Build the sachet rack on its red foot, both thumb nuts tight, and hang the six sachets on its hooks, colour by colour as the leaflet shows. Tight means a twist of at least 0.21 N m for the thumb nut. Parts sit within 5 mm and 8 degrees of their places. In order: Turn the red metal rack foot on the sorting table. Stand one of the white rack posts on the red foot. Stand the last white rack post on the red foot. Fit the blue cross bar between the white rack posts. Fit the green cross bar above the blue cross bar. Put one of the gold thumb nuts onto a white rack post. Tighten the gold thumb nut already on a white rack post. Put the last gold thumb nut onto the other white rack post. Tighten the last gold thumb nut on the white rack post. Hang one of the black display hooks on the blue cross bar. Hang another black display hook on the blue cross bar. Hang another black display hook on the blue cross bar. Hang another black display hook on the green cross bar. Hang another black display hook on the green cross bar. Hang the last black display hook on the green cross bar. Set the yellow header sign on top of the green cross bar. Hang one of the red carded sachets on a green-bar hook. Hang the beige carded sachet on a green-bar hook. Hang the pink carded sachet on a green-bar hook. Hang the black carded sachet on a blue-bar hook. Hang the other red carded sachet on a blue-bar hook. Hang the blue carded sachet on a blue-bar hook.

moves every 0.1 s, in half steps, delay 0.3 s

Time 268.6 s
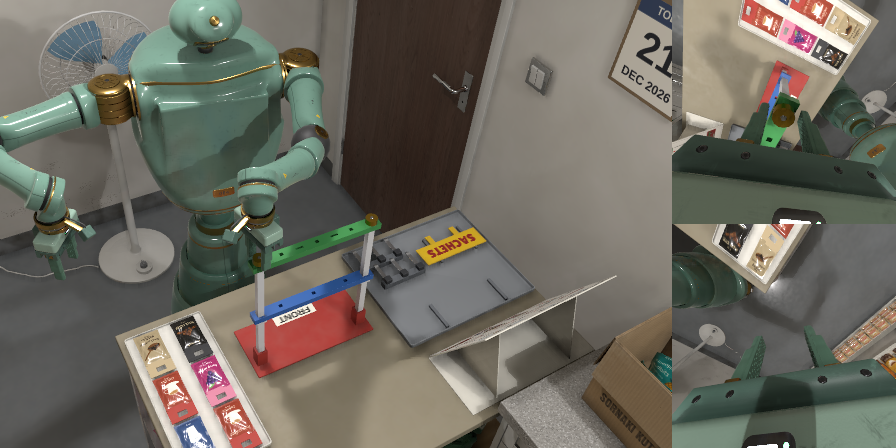C544 R368799510501600500483500401055e315754560 L474788510500600500427500569042e498754574

L501500502500386500500
L500498500500384500500
L500498500500386500500
L501498502498384501500
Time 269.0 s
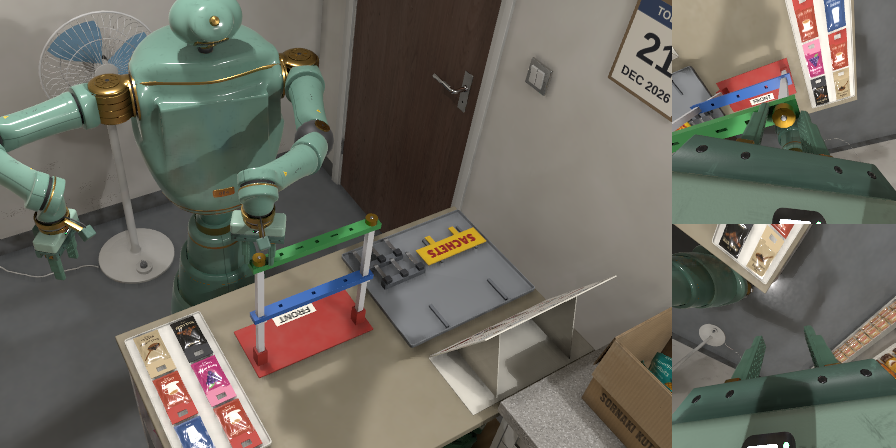C544 R368799510501600500483500401055e315754560 L474788510500600500400500492042e500751574

L501500502498386501500e513478505
L501498502500386500500
L498498501501384502500
L498498501501386502500
